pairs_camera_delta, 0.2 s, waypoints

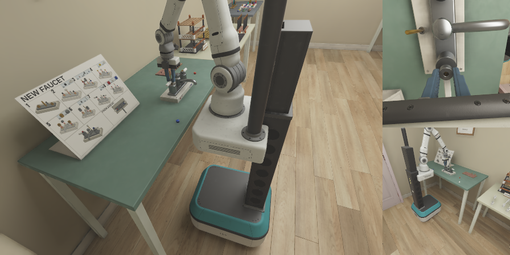R -111 -264 1067, 7 76 65, 93 19 -33, 23. Base. Camera 1457, -8 -76 -64

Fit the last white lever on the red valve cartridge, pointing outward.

position x=+3 y=+17 z=+14 rotation rx=-0.1 ry=+0.0 rz=+0.0 grip=-9 | base forward=+0 left=+0 turn_left=+0.0
